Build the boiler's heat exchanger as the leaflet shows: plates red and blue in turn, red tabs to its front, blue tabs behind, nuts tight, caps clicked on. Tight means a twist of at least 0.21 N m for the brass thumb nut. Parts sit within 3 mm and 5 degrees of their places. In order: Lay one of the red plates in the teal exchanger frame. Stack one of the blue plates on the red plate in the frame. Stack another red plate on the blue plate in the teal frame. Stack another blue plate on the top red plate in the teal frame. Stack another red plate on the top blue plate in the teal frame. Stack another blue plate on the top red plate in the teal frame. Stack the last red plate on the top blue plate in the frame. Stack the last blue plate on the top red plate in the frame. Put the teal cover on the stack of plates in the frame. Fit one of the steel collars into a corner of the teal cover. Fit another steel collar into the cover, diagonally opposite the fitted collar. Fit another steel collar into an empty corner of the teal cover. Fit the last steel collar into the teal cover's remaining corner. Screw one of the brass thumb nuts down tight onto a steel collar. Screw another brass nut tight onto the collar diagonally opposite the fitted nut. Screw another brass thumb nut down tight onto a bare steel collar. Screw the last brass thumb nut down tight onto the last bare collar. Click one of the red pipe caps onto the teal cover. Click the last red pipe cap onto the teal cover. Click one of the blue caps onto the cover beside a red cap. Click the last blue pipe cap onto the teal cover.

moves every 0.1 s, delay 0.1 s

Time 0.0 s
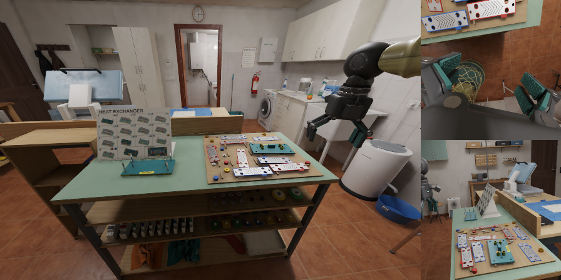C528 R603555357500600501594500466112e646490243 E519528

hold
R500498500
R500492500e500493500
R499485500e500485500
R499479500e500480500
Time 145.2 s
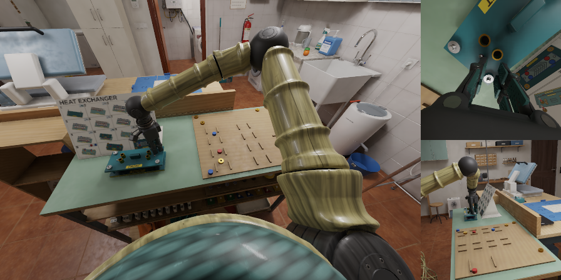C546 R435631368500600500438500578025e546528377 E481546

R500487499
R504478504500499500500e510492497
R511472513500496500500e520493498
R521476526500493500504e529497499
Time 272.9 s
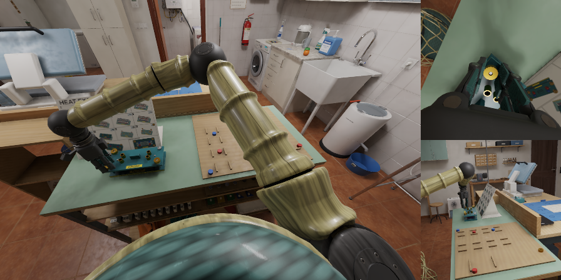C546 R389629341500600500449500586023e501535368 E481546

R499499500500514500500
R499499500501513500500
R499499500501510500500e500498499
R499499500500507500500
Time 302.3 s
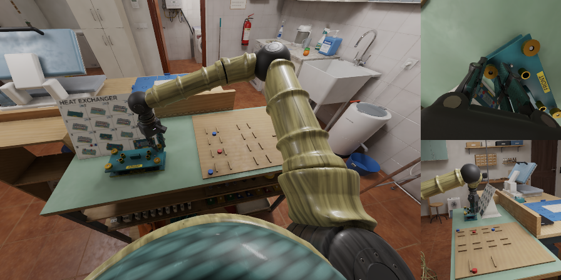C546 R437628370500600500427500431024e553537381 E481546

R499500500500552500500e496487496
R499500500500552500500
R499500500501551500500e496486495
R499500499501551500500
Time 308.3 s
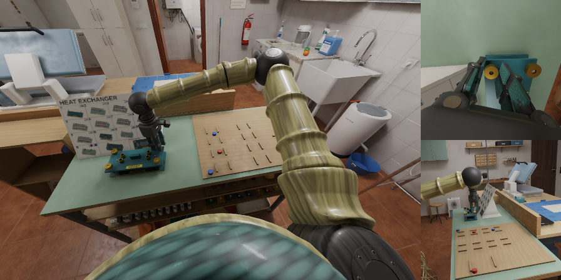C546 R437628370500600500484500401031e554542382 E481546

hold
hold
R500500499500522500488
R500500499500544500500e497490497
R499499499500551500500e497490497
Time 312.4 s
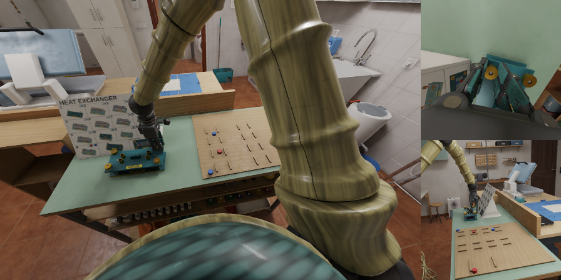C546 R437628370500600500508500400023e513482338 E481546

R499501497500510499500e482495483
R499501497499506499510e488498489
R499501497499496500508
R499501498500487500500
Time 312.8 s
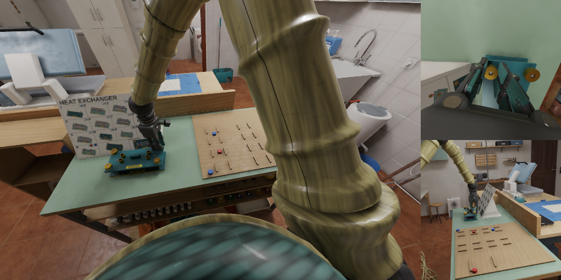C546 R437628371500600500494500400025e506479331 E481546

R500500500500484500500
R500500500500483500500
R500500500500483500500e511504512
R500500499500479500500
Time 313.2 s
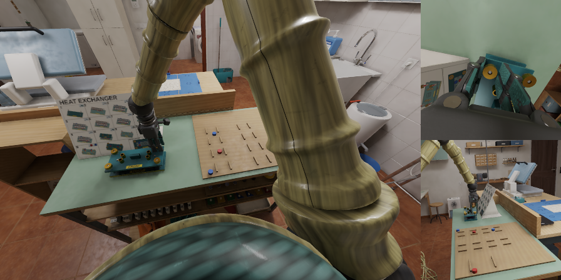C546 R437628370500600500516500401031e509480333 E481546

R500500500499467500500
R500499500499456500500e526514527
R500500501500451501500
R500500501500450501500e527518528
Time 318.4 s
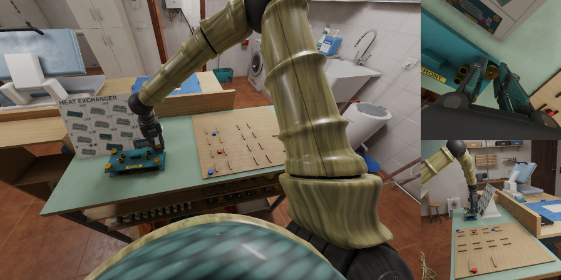C546 R437628370500600500590500543024e535500361 E481546

R499500498500513500500e495496496
R499500498500510500500
R499500498499507500500
R499500498499506500500
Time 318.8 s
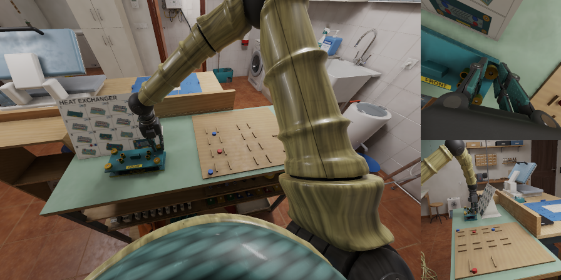C546 R437628370500600501596500527024e534498359 E481546

R499500498500505500500
R499500498500505500500
R499500498500506500500
R499500498500509500500
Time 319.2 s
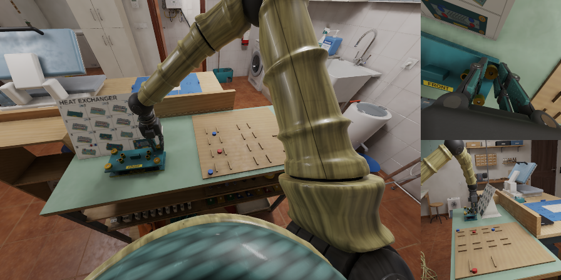C546 R437628370500600501598500520024e533497358 E481546

R499500498500512500500
R499500498499510500500
R499501498499507500500e499500500
R499501498500505500500
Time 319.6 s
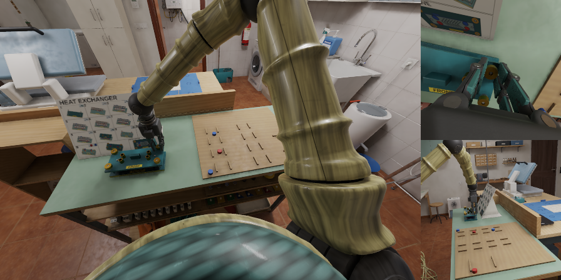C546 R437628370500600500600500507024e531495356 E481546

R499501498500505500500
R499501498500505500500
R499501498499506500500
R499501498499509500500
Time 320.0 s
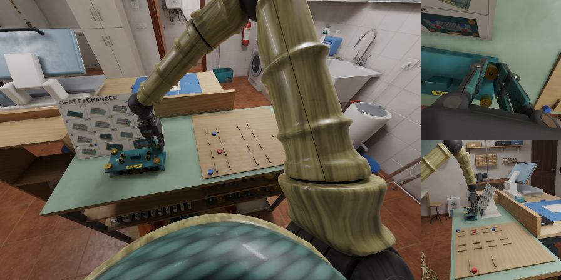C546 R437628370500600501600500501024e530494356 E481546

R499501498500512500500e496497497
R499501498500510500500
R499501498500507500500
R499501498500506500500
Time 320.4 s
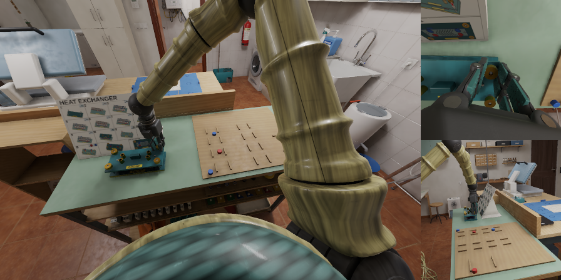C546 R437628370500600501599500487024e529493355 E481546

R499501498499505500500
R499501498499505500500
R499501498500506500500
R499501498500509500500
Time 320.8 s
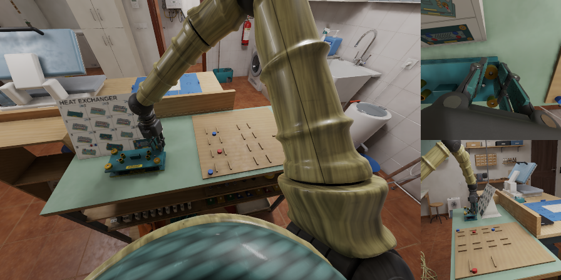C546 R437628370500600500598500480024e528492353 E481546

R499501498500512500500
R499501498500513500500
R500500500500497500500
R500500500500492500500
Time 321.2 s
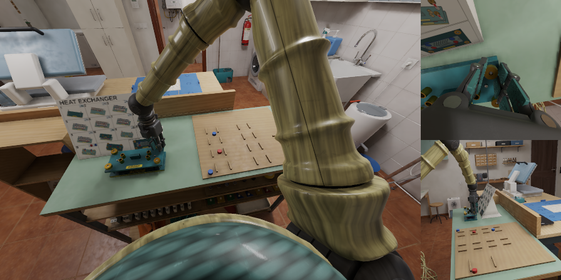C546 R437628370500600501594500466024e525490351 E481546

hold
hold
hold
R499500500500500500510
R499500500500500500509
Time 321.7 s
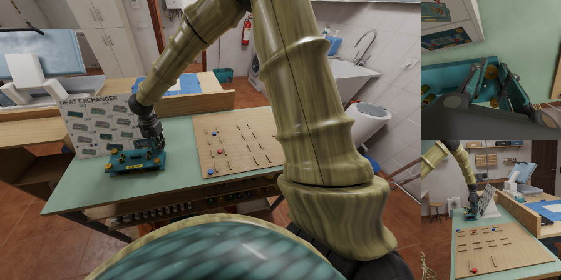C545 R438628371500600501596500473024e526491352 E481546

hold
R500500499
R500497499
R500489500e506497499
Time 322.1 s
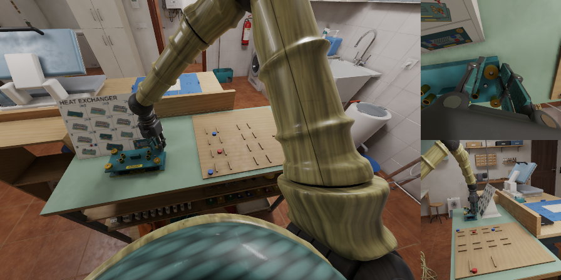C546 R437628370500600501596500473033e526491352 E481546

R504482500e513494498
R517478501e524488495
R533479502500501500500e535485494
R549488503e545487495
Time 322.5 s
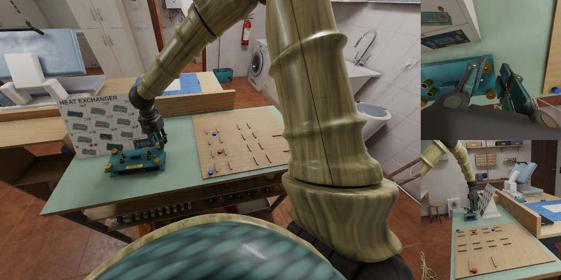C546 R443620371500600501596500472033e532488350 E481546

R560497505500501500500e550490495
R563500505e553492495
R563500505499502499503e553494493
R563500505e553496491
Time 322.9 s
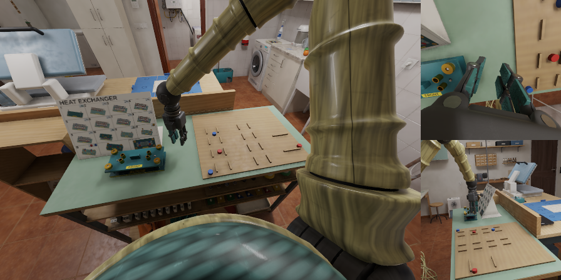C546 R468619373499600501596501471033e554483348 E481546

R563500504500501499500e555497489
R563499504500501499500e555498487
R564500505500501499500e555501485
R563500505500502499500e556503482
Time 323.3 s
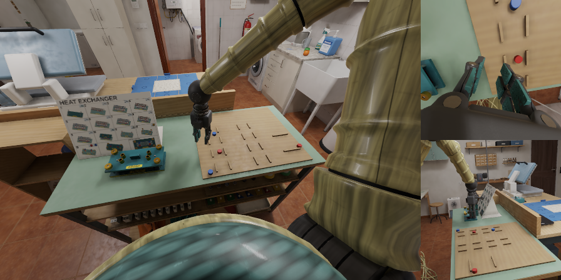C546 R496618375500600500595501469036e579482343 E481546

R563500505e556506480
R563500505500501499500e555508477
R563500505500501499500e555509475
R564500505500502499500e553511473
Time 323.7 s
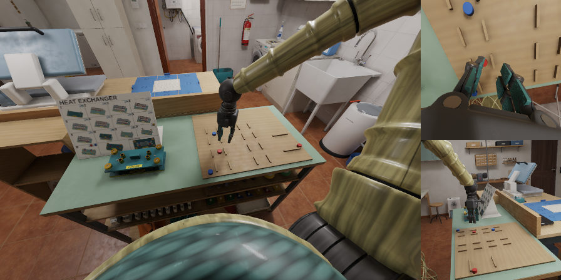C546 R524618377499600500594501467036e605484334 E481546

R564499506e552513470
R563500505e549516468
R558500504500501498500e542515469
R539500503
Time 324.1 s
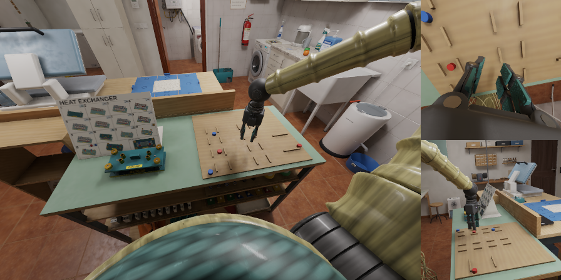C546 R552619379499600500594501465036e629492321 E481546

R520499502
R511499502
R510499502500501499500
R512499501
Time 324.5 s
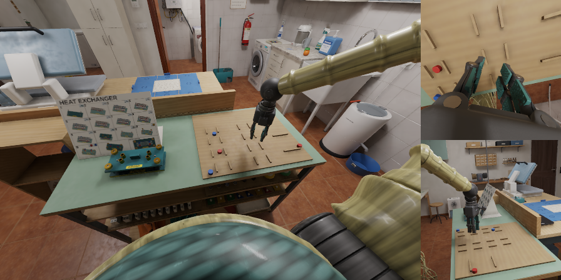C546 R562619380500600500593500464036e638494314 E481546

R513500501e508504494
R510501500499500500500e493489495
R509500500e464462495
R510498501500500499500e455455494
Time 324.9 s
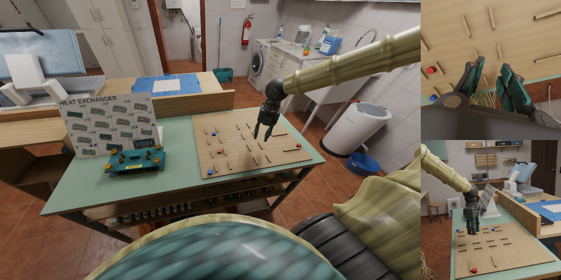C546 R566619380499600499593501464036e638494311 E481546

R510497500e471472494
R515499500e480481494
R530501502500501500500e471475492
R540501504e467473492
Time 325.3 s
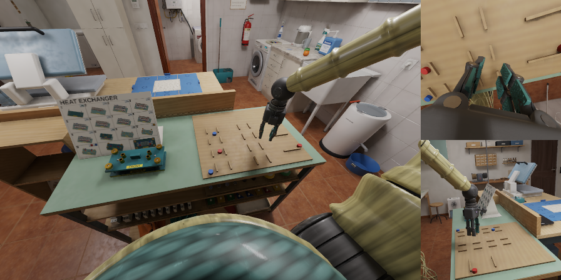C545 R574619381500600500593500464036e624479309 E481546

R546498504500501500503e473479492
R553498503500502500500e481485494
R561500505e488491496
R564501506500501500500e496497499
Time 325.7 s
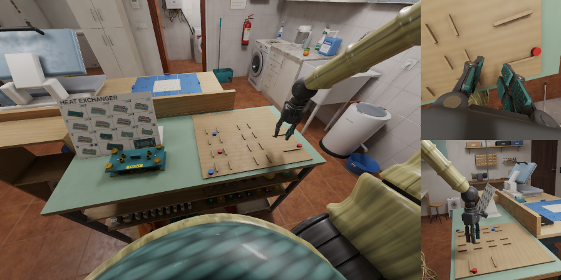C545 R597618383500600500592500462039e614471306 E481546

R560503505500501500500e498501504
R554508504500501499500e495503512
R542514503500501499500e491505520
R524518502500501499500e489505522
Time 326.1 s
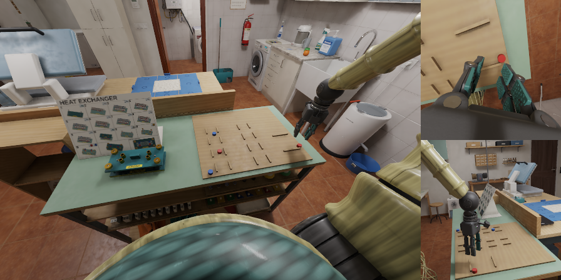C545 R622621385499600500592501460039e613471307 E481546

R509516501e490504519
Re494502510
R499500499
hold
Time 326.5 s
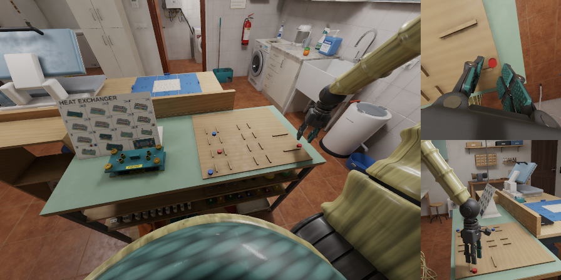C546 R627626385500600500592500460039e610473313 E481546

hold
hold
hold
R498500499
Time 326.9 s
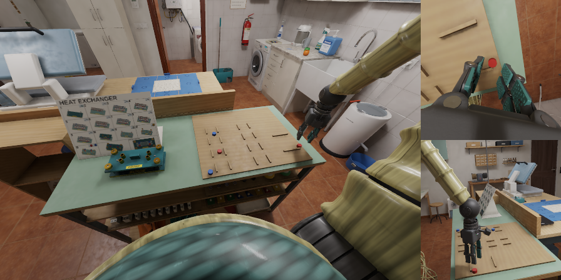C546 R626626385500600500592500460039e610473313 E481546

hold
hold
R500499500
hold
R499500500500500500496
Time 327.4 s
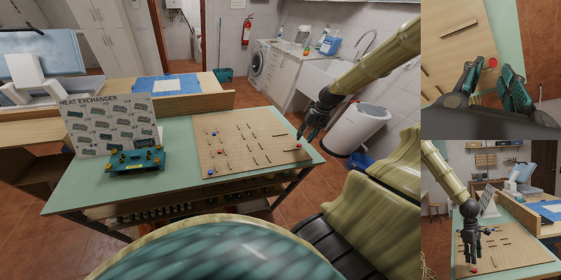C546 R626626385500600500592500460039e610473314 E481546

R500507500
R502515500500500500492
R503524500
R503529500
